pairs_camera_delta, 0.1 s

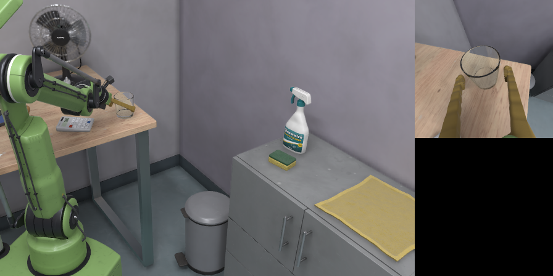R -364 -135 1875, 30 16 94, 91 23 -34, 96. Camera 1796, 3 -86 -52

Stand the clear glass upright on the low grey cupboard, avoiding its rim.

position x=+5 y=+3 z=+16 rotation rx=-0.1 ry=+0.0 rz=+0.0
